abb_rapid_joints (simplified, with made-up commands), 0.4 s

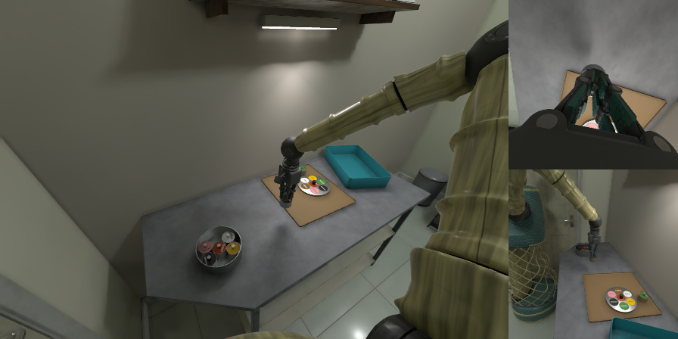R joints 146 44 12 117 -65 -49 -58, 632 -382 160, 1 -1 -100, 99 10 1, 9. Torso joints 653. Base. Camera 132 -32 719, 76 -30 -58, -37 -93 0
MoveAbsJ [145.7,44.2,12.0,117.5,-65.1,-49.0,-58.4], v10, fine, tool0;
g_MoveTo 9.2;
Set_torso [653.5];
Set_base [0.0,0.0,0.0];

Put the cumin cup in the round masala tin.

MoveAbsJ [141.6,36.0,18.7,120.2,-63.2,-45.3,-48.9], v300, fine, tool0;
g_MoveTo 0.0;
